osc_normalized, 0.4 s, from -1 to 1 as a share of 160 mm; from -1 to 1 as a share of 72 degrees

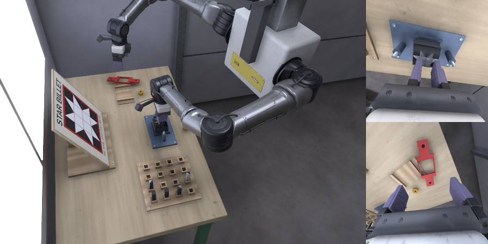R 465 -452 139, 0 0 -100, -60 -80 0, 94. L 442 -81 88, 0 2 -100, -25 -97 -1, 23. Camera 862 683 1034, -38 -55 -75, -86 51 7

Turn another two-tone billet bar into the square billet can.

[0.000, 0.000, 0.000, 0.000, 0.000, 0.000, -1.00, 0.121, 0.419, 0.104, -0.001, -0.001, 0.256, 0.51]
